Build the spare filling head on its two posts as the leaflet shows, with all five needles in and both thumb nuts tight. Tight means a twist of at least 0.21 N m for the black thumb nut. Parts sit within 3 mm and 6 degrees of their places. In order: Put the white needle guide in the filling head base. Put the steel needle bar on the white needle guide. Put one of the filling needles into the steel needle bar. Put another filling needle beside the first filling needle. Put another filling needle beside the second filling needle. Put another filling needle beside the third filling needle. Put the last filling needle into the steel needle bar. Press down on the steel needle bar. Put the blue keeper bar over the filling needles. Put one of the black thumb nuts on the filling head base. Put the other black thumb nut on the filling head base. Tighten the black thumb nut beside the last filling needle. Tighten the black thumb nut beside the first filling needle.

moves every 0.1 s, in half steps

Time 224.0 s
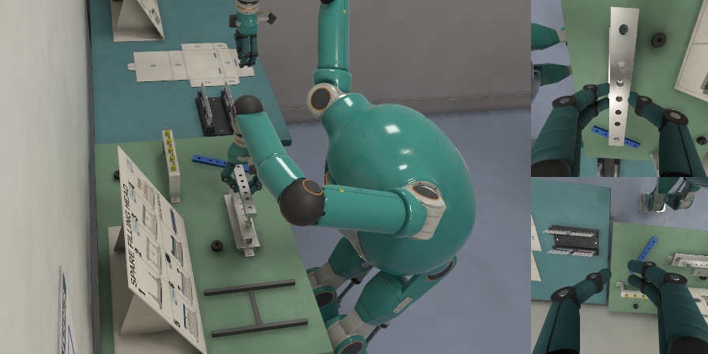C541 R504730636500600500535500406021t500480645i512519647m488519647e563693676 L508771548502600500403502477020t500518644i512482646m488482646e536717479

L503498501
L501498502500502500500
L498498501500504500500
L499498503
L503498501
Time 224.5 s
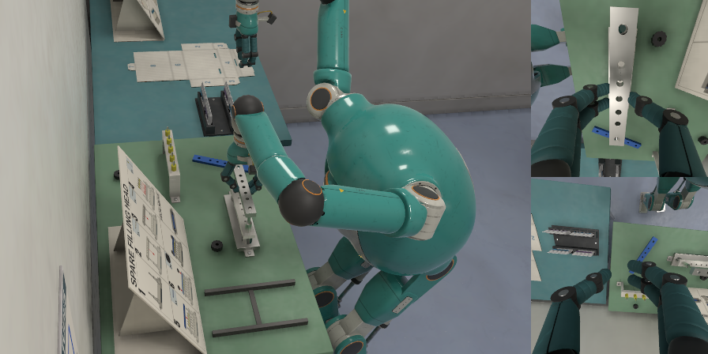C541 R504730636500600500535500406021t500480645i512519647m488519647e563693676 L508771548502600500402502478020t500518644i512482646m488482646e536717480

hold
L499498498500498500500
hold
L500498500
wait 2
L500512500
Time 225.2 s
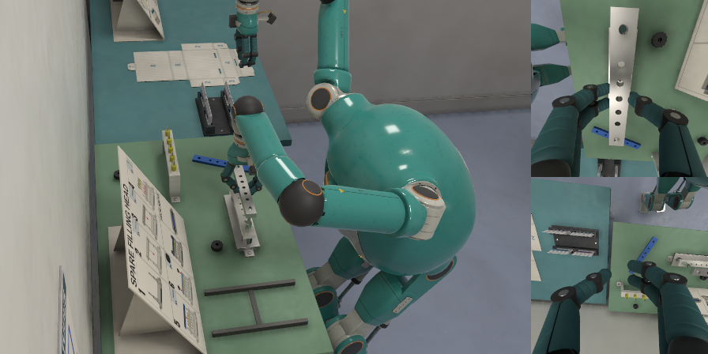C541 R504730636500600500535500406021t500480645i512519647m488519647e563693676 L508771548502600500403502477020t500518644i512482646m488482646e536717479

L500526500
L500530500
L500526500
L500520500
L500512500
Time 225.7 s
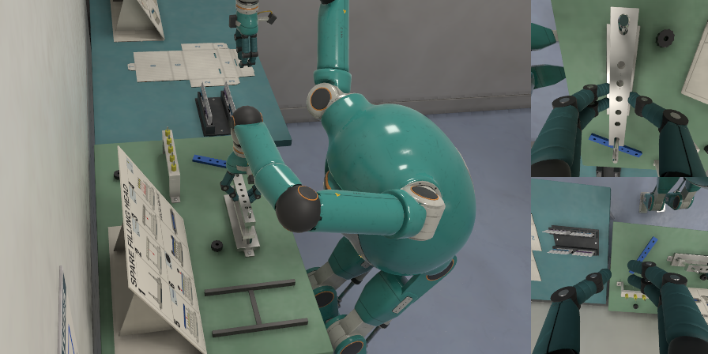C541 R504730636500600500535500406021t500480645i512519647m488519647e563693676 L508779548502600500403502477020t500518644i512482646m488482646e534721479

L501504502
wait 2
L500500500t500486495i500512496m500512496
Lt500501500i500501500m500501500
Lt500502500i500499500m500499500
L500496500t500502500i500497500m500497500
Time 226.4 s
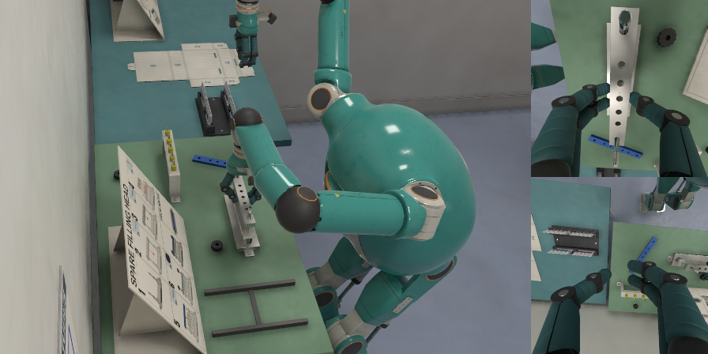C541 R504730636500600500535500406021t500480645i512519647m488519647e563693676 L508779548502600500403502477024t500521645i512480647m488480647e534722479

L499480498t500503500i500496500m500496500
L501460494t500508500i500491500m500491500
L509446473
L519444446500502500500e536468455
L526450423t500503501
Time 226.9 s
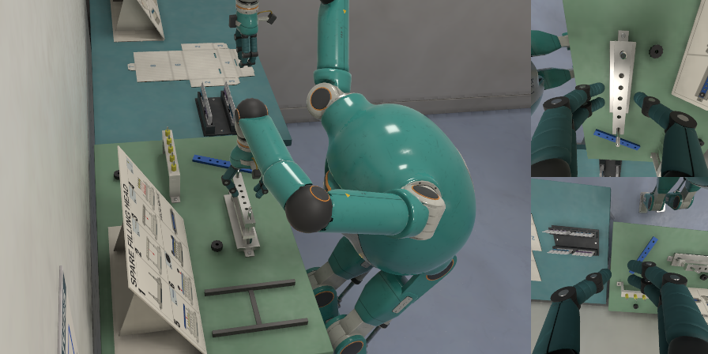C541 R504730637500600500535500406021t500480645i512519647m488519647e563693676 L510767540501600500402501478041t500529645i512471647m488471647e539716474

L530462411498502501500
L531472408
L532474407500502500500
L531476406
L531476406500502500500
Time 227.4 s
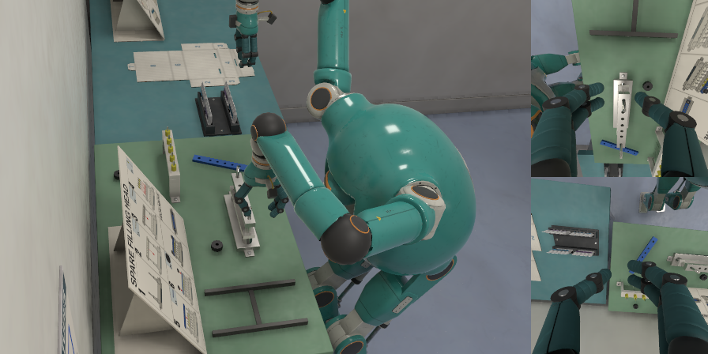C541 R504730636500600500535500406021t500480645i512519647m488519647e563693676 L519760515500600501402500479042t500530646i512471647m488471647e555715454

L532476407
L530476411498502501500
L523480427e561498465
L516488450
L509494476
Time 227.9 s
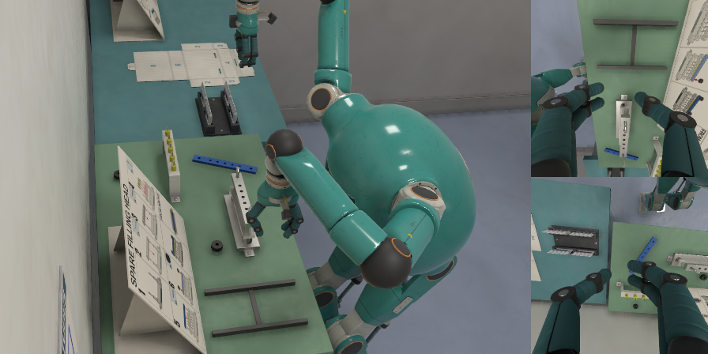C541 R504730636500600500535500406021t500480645i512519647m488519647e563693676 L525755496500600500402500481042t500530646i512471647m488471647e572716442

hold
hold
hold
hold
R497502502500498500500
R491506505497494499500
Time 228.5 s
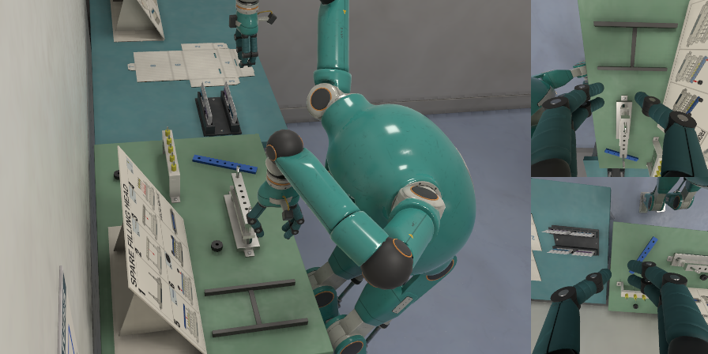C541 R504730637500600500536500407021t500480645i512519647m488519647e563693676 L525755496500600500402500481042t500530646i512471647m488471647e572716441

R485510507496490500500
R479512508493486500500e474524523
R473516510493482500500e463534527
R467522508493478500500e456538527
R462528507491474501500e450544526
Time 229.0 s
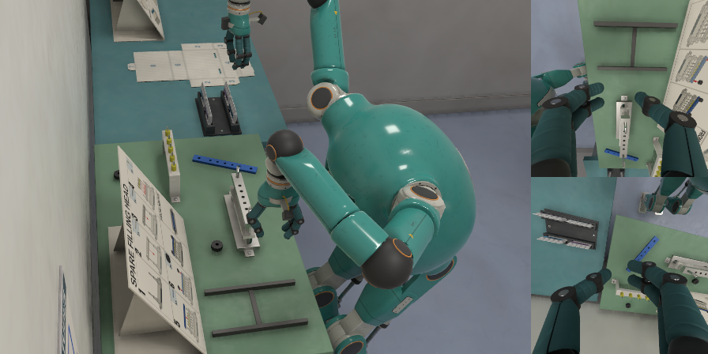C541 R497734639501600494549494413021t500480645i512519647m488519647e555700682 L525755496500600500402500481042t500530646i512471647m488471647e572716441

R454532502488470500500e443548526
R450538495490466499500e434552519
R448542487491464501500e428556513
R444546478492460502500e422560506
R442548467492458502500e418560496
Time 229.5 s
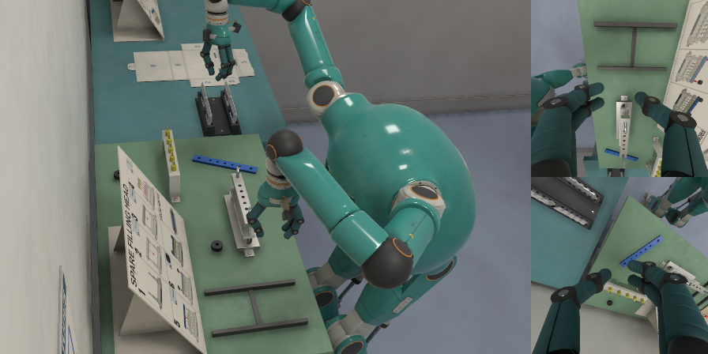C541 R484745636504599485574487434022t500480645i512519647m488519647e537715686 L525755496500600500402500481042t500530646i512471647m488471647e572715441

R443550457494454501500e413560485
R445550445495452503500e411558473
R447546432496450505500e413552462
R451544424499450506500e416544451
R455538415500450507500e421540443
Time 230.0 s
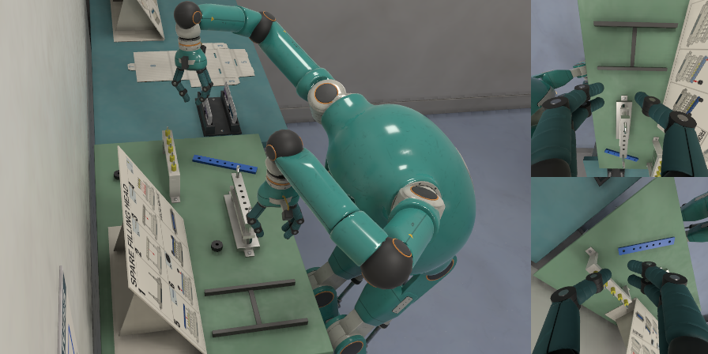C541 R469757621509598484596487474022t500480645i512519647m488519647e513730678 L525755496500600500402500481042t500530646i512471647m488471647e572716441

R462536411501450509500e424532434
R470530408502450508500e430530428
R477524406504452510500e439522423
R483520407505456509500e448516426
R489516413506458510500e456508424
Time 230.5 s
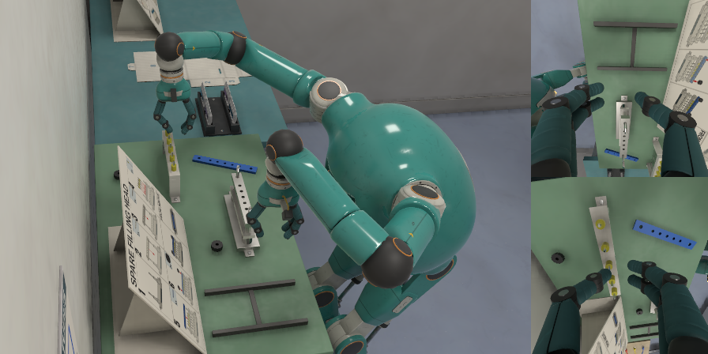C541 R461765596508599491598494519022t500480645i512519647m488519647e494737658 L525755496500600500402500481042t500530646i512471647m488471647e572715441

R495510419506462510500e465506432
R497508427505466509500e472500435
R501508436505470509500
R503502447505476509500
R503504458504482507500
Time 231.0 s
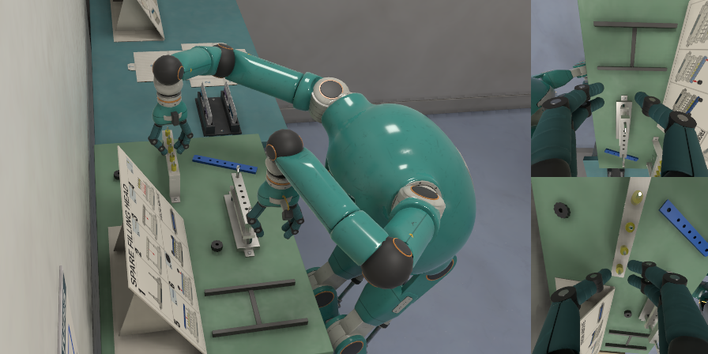C541 R460767578502600499588499548022t500480645i512519647m488519647e487738641 L525755496500600500402500481042t500530646i512471647m488471647e572715441

R501500471502486503500
R501500483501492502500
hold
hold
hold
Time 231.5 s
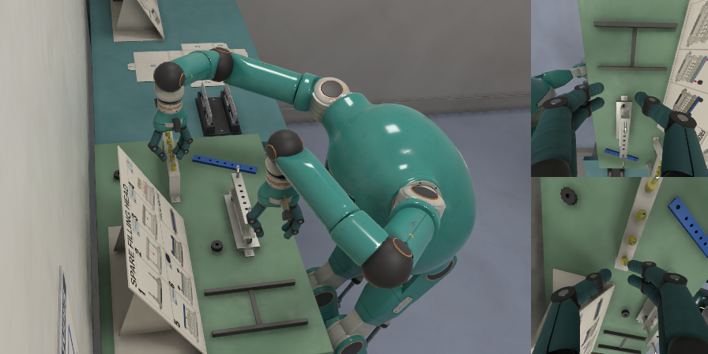C541 R460767574500600500584500554022t500480645i512519647m488519647e486738637 L525755496500600500402500481042t500530646i512471647m488471647e572715441

R505514504e504498514
R508528509e506492522
R507534507e508490525
R504532502e506492517 L500498500
R500530500e502500508
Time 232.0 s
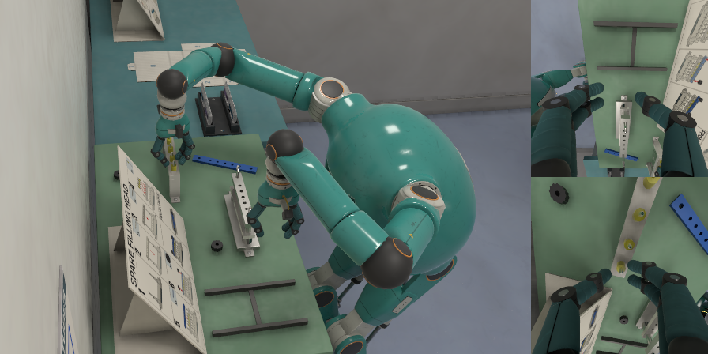C541 R461774575500600500585500553022t500480645i512519647m488519647e487736642 L525755496500600500402500481042t500530646i512471647m488471647e572716441

R500526500e500506504
R500516500
hold
hold
hold
Rt500504500i500495500m500495500
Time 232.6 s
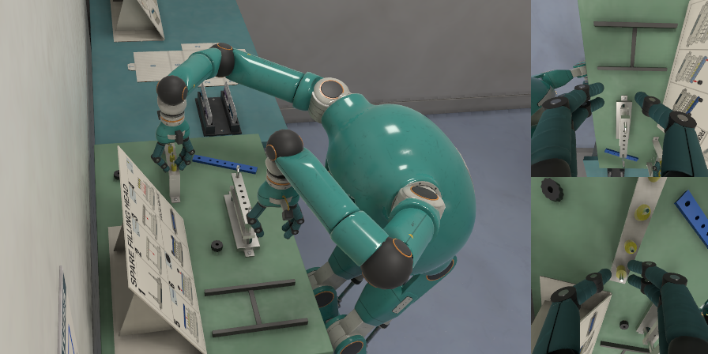C541 R461778575500600500585500553022t500480645i512519647m488519647e487737642 L525755496500600500402500481042t500530646i512471647m488471647e572716441

hold
Rt500504500i500495500m500495500
Rt500504500i500495500m500495500
Rt500504500i500495500m500495500
Rt500504500i500495500m500495500
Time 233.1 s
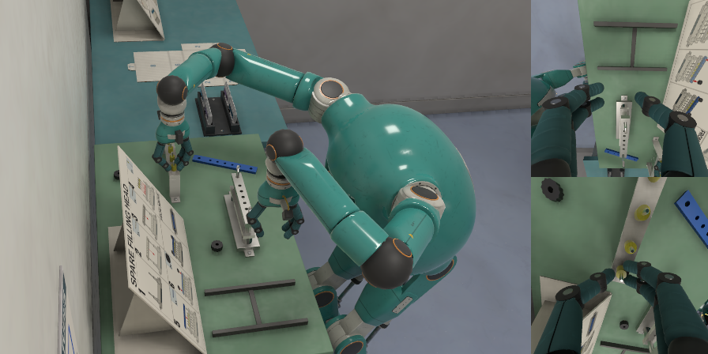C541 R461778575500600500585500553009t500486645i512512647m488512647e487737642 L525755496500600500402500481042t500530646i512471647m488471647e572716441

Rt500504500i500495500m500495500
Rt500499500i500497500m500495500
Rt500502499i500498499m500498499
Rt500506498i500496498m500497498
Rt500510496i500494497m500495497
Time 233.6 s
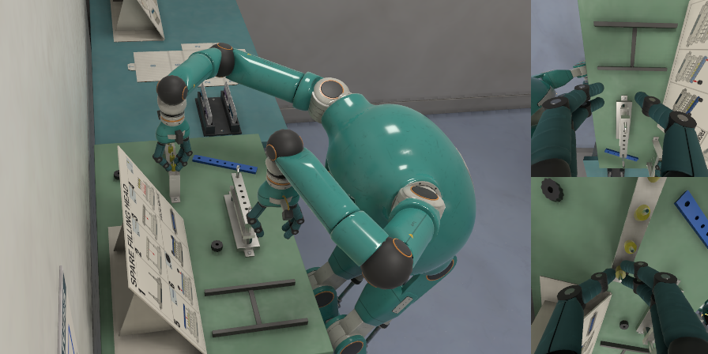C541 R461777575500600500585500553005t500487645i512509647m488509647e487737642 L525755496500600500402500481042t500530646i512471647m488471647e572716441

hold
R500494500i500493497m500494498
R500480500
R500460500e501476494
R499440498e505456492 Le500500500
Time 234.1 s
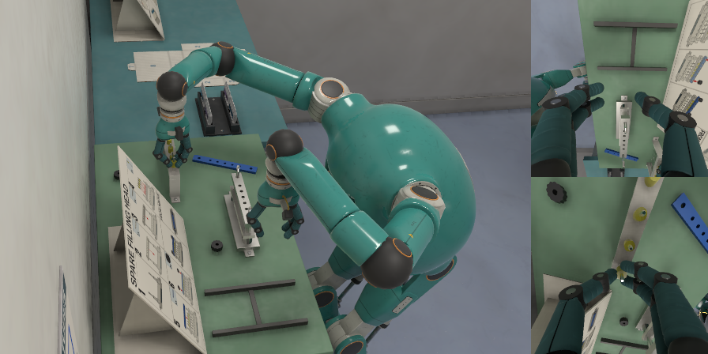C541 R461773575500600500585500553002t500489645i512509647m488508646e488735642 L525755496500600500402500481042t500530646i512471647m488471647e572715441

R500426500e509446492
R502418499e512442488
R517424485e515434482
R545440466502500499500e515436474
R566456450502500499500e510450466
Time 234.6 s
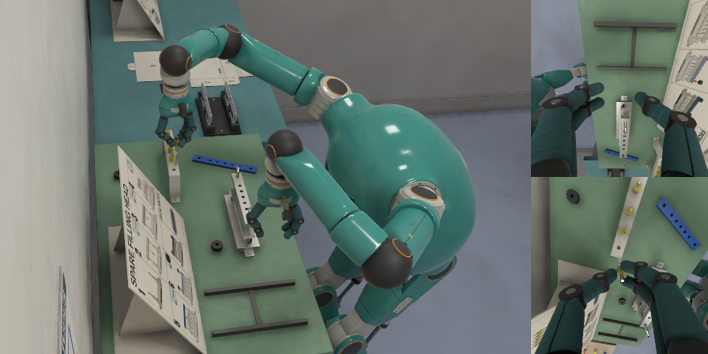C541 R466754571500600500585500553002t500489645i512509647m488508646e491718637 L525755496500600500402500481042t500530646i512471647m488471647e572716441

R576470444501500497500e505466462
R579482442
R580484439501498497500
R578488440
R579488442501500497500
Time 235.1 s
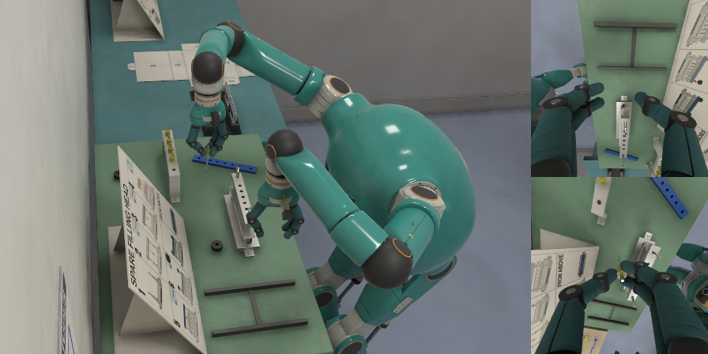C541 R486748555502600502584498554002t500489645i512509647m488508646e491711626 L525755496500600500402500481042t500530646i512471647m488471647e572716441

R581488441501500497500
R580490439501500497500
R576502444501500497500
R567514449501500497500
R550524462e506496464
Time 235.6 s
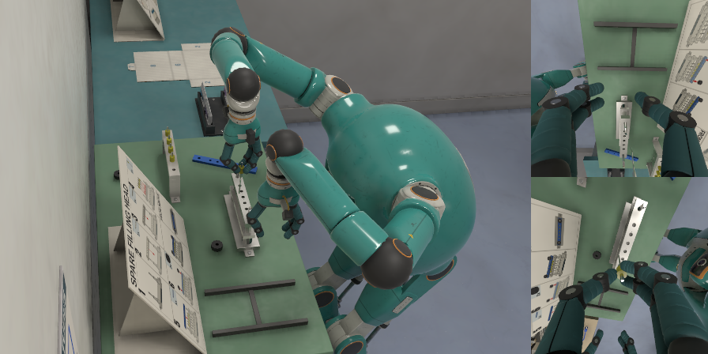C541 R507748540503600503584496554002t500489645i512509647m488508646e493708610 L525755496500600500402500481042t500530646i512471647m488471647e572716441

R525528483
R507520496
R500510500
hold
hold
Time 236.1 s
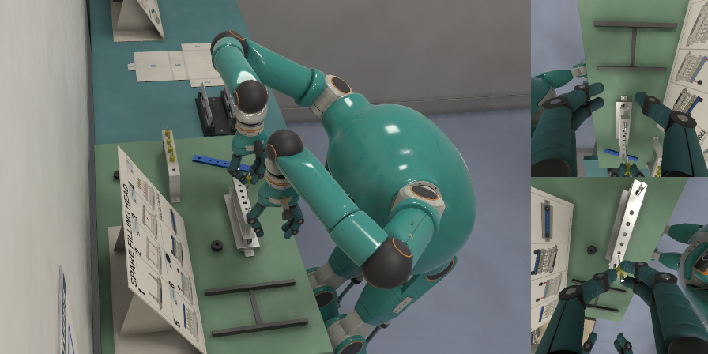C541 R510752538504600503584495554002t500489645i512509647m488508646e493708608 L525755496500600500402500481042t500530646i512471647m488471647e572716441

hold
R500516500502500499500
R501532502
R501548502
R500556500
